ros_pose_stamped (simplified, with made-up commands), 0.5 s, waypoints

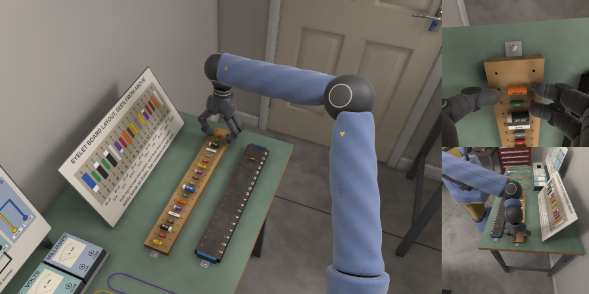R 667 -758 878, -2 21 -98, -100 9 3, 42, tips 0 -33 159, 15 34 160, -15 30 159. Base. Camera 232 147 1945, 28 -60 -75, -91 -42 0
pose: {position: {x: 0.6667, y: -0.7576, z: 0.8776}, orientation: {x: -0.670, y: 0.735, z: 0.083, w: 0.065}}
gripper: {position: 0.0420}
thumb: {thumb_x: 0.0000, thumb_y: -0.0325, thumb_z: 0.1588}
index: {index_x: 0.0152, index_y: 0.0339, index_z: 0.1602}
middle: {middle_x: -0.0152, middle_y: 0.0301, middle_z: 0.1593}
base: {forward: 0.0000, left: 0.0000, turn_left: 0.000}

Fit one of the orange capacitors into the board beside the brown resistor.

pose: {position: {x: 0.6668, y: -0.7577, z: 0.8924}, orientation: {x: -0.670, y: 0.735, z: 0.083, w: 0.065}}
gripper: {position: 0.0270}
thumb: {thumb_x: 0.0000, thumb_y: -0.0290, thumb_z: 0.1576}
index: {index_x: 0.0152, index_y: 0.0297, index_z: 0.1590}
middle: {middle_x: -0.0152, middle_y: 0.0305, middle_z: 0.1591}
base: {forward: -0.0001, left: 0.0002, turn_left: 0.000}
